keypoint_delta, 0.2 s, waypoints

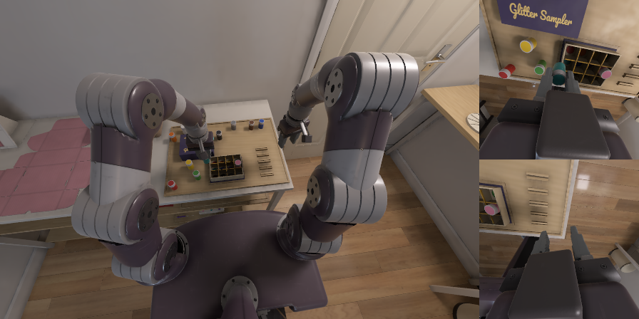R 189 566 423, 0 100 1, 91 0 40, 44. L -144 611 387, -1 100 1, 99 1 12, 27. Base. Camera 745, 0 86 52, 100 0 0

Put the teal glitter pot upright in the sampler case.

L525515493498499499508500500
